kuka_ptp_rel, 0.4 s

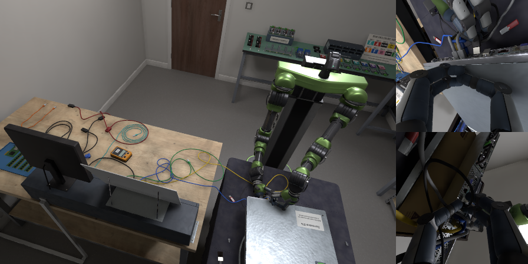R joints 5 2 96 47 -23 -92, 677 -147 886, 71 61 34, -66 42 62, 1, tips 0 -8 142, 12 15 146, -12 7 143. L joints -28 63 45 -14 -96 -81, 727 -167 937, 6 -53 -85, 38 80 -47, 0, tips 0 0 125, 12 -5 127, -12 -3 129. Torso joints 480. Base. Camera 1466 -523 2107, -70 -11 -70, -24 97 8

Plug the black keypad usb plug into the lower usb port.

R: PTP_REL {A1 0.89, A2 0.60, A3 -0.69, A4 3.59, A5 -1.96, A6 -3.30}
R: GRIP(0.0)
L: SET_thumb({thumb_x 0.0, thumb_y 5.4, thumb_z 4.6})
L: SET_index({index_x 0.0, index_y -4.3, index_z 3.1})
L: SET_middle({middle_x 0.0, middle_y -4.3, middle_z 3.1})
